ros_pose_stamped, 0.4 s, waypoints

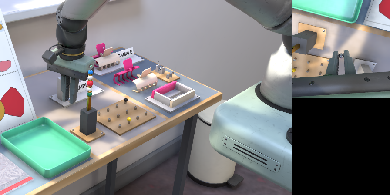R 513 261 68, 0 0 -100, 95 31 1, 11. Camera -262 952 647, 53 -70 -48, -75 -65 11
pose: {position: {x: 0.5134, y: 0.2608, z: 0.0677}, orientation: {x: 0.586, y: 0.810, z: 0.003, w: 0.001}}
gripper: {position: 0.0109}

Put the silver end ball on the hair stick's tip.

pose: {position: {x: 0.4849, y: 0.2583, z: 0.1683}, orientation: {x: 0.374, y: 0.928, z: 0.000, w: 0.003}}
gripper: {position: 0.0083}
